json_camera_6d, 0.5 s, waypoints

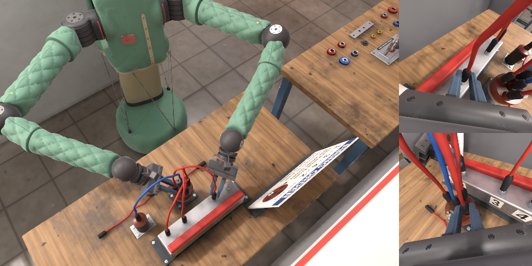R -99 209 1162, 77 40 49, -11 85 -52, 17. L 58 225 1151, -29 94 17, -93 -32 20, 17. Base. Camera 1242, 0 -52 -85
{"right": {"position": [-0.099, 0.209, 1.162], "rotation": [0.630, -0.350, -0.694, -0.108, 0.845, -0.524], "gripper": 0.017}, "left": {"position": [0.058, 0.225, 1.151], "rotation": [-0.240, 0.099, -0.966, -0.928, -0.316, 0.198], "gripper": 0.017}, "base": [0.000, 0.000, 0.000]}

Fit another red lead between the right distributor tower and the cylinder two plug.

{"right": {"position": [-0.099, 0.219, 1.180], "rotation": [0.638, -0.346, -0.688, -0.104, 0.846, -0.522], "gripper": 0.000}, "left": {"position": [0.058, 0.237, 1.172], "rotation": [-0.242, 0.109, -0.964, -0.928, -0.317, 0.197], "gripper": 0.000}, "base": [0.000, 0.000, 0.001]}
